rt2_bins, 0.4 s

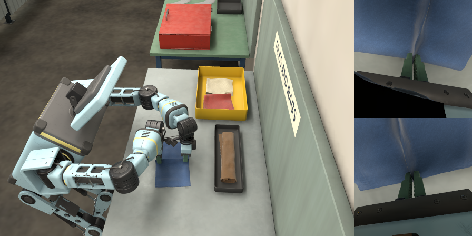R 483 -11 24, 4 -1 -100, 5 -100 1, 7. L 609 -3 34, -4 0 -100, -6 100 0, 5. Base. Camera 706 -1137 1276, -9 75 -65, 100 9 -3

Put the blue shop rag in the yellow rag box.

0 128 128 137 128 128 128 239 128 128 128 128 128 128 240 128 128 128
